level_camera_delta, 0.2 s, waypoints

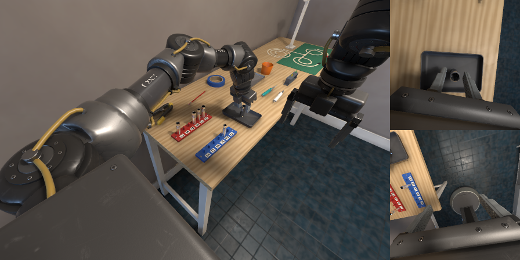R 279 305 304, 0 100 0, 72 0 -70, 110. L 234 513 660, 27 94 21, 62 0 -78, 39. Camera 572, 0 71 70, 100 0 0

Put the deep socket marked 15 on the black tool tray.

R500500500 L497491498
